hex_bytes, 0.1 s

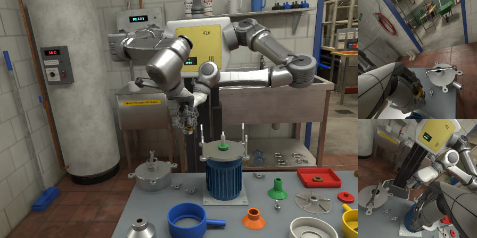R -17 299 807, -1 100 0, 43 0 90, 1, tips 18 39 122, 19 64 123, 7 48 71, -11 45 62. L 12 375 962, 0 100 0, 77 0 64, 21, tips 15 -30 134, 25 -66 135, 7 -68 136, -11 -46 60. Base. Camera 602, -2 32 95, 100 7 0

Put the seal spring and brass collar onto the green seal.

800800800800800800FFF800800800800800800800800800800800800787806705800800800F18800800800800800800800800800800800800800800800
